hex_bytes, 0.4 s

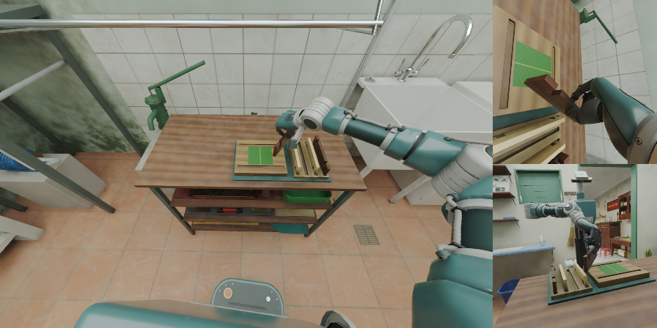R 169 457 523, 30 89 35, -77 1 64, 0, tips 21 38 125, 24 60 124, 5 34 76, -9 33 68, -19 34 61. Base. Camera 595, 0 78 62, 100 0 0

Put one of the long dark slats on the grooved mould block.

8929917B39AD7FFB59FFF800800800800800800800800800800800800800800800800800800
